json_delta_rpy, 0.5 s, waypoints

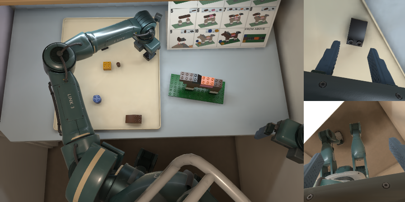R 316 -169 376, 0 0 -100, 0 -100 0, 110. L 529 319 65, 1 0 -100, -34 -94 0, 48. Base. Camera 112 84 1028, 24 12 -96, 45 -89 0

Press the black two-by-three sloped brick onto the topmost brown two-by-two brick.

{"right": {"position": {"x": 0.0, "y": 0.1, "z": 0.3}}, "left": {"position": {"x": 1.2, "y": -0.8, "z": -37.7}, "rotation": {"roll": 0.0, "pitch": 0.0, "yaw": 0.5}}, "base": {"forward": -0.3, "left": 0.2, "turn_left": 0.0}}
